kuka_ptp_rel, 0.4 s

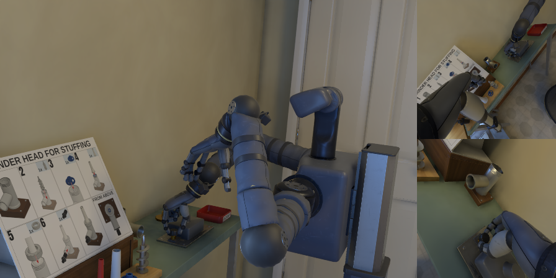R joints 98 17 -102 108 -122 65 -105, 493 61 44, -1 0 -100, 89 45 -1, 10, tips 17 29 124, 15 65 125, 7 43 66, -9 40 58, -21 40 53. L joints 98 98 -31 128 123 -105 24, 250 350 317, 0 0 -100, -94 34 0, 96, tips 15 12 123, 21 -106 124, 4 -106 125, -13 -107 122, -28 -104 102. Torso joints 619. Base. Camera -261 1520 669, 40 -90 -19, -91 -42 7

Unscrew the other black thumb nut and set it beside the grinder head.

R: PTP_REL {A1 -0.64, A2 2.65, A3 0.47, A4 -1.43, A5 5.83, A6 -8.36, A7 -17.75}
R: SET_thumb({thumb_x -0.1, thumb_y -19.6, thumb_z 5.3})
R: SET_index({index_x -2.8, index_y 18.8, index_z 5.5})
R: SET_middle({middle_x -0.4, middle_y 0.0, middle_z 1.3})
R: SET_ring({ring_x 0.2, ring_y 0.3, ring_z 0.3})
R: SET_little({little_x -0.5, little_y 0.2, little_z 0.9})
